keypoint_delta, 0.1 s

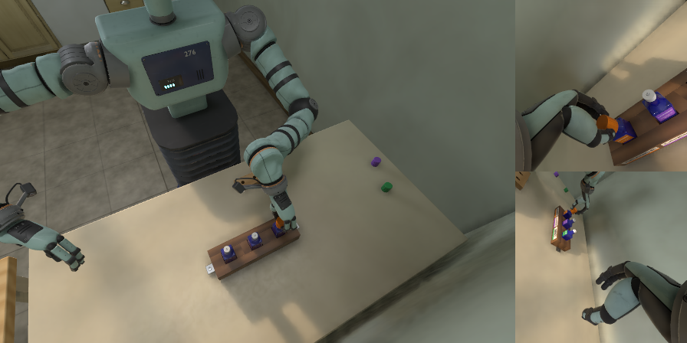R -387 516 118, 14 92 -36, 94 -24 -26, 45, tips 13 10 105, 21 67 105, 5 68 105. L 70 617 245, 1 100 1, -62 0 78, 19, tips 13 -24 104, 20 -55 105, 5 -55 105. Base. Camera 724, 1 83 55, 100 -1 0

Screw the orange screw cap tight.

R500500500495502500503500498t499500500i500500501m500500500 L501500500519500492478500506t500486496i499507498m500507497 B500500500
